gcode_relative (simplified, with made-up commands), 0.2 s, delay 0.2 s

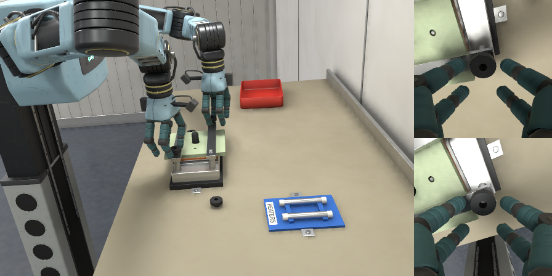R 292 -122 101, 0 0 -100, -35 -94 0, 37, tips 19 -26 131, 19 27 131, -19 25 131, -19 -25 131. L 411 44 100, 1 -1 -100, 21 98 -1, 38, tips 18 27 131, 19 -27 131, -19 -25 131, -19 25 131. Base. Camera 459 -1001 530, -7 90 -42, 99 4 -9

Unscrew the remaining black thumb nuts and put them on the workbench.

T1 G91 G1 X7.9 Y2.8 Z-1.0 A-0.1 B0.0 C-25.5 S36.7
T2 G91 G1 X-7.8 Y-3.9 Z-0.1 A0.0 B0.0 C-25.3 S37.6
